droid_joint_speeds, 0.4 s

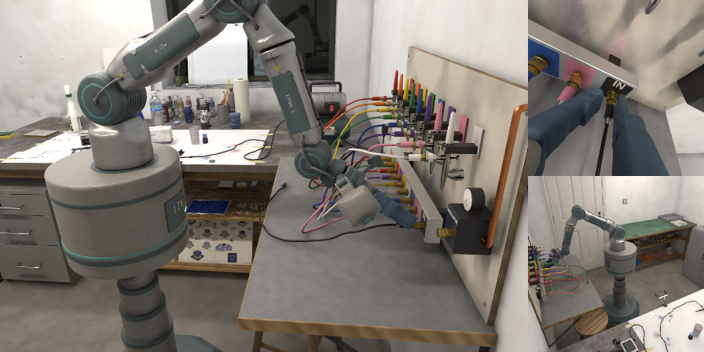R joints 10 53 108 2 -40 163, 743 -131 934, 84 -17 -52, -4 -97 24, 21. Torso joints 266. Base. Camera 543 -916 1363, -14 91 -38, 99 13 -4

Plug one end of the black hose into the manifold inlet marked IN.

[0.05, -0.02, 0.17, -0.12, -0.38, 0.00, 0.86, 0.000, 0.000, 0.000, 0.000]
